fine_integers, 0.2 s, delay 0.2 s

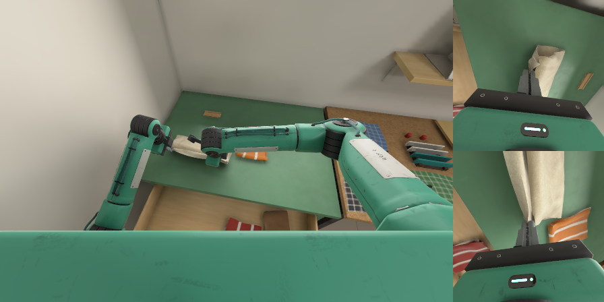R 525 38 871, 29 -4 -96, 93 -24 29, 3. L 578 254 874, 27 -7 -96, 93 -23 28, 3. Base. Head 0 55. Camera 127 1 1504, 57 0 -82, 0 -100 0
52550,3770,87073,23030,17880,3034,283,57832,25429,87415,22913,17889,2462,273,0,0,0,2,9610

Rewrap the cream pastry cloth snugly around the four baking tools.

56219,2826,88334,23088,17896,2985,474,61695,24426,88724,22993,17937,2478,471,-5,-8,0,2,9610
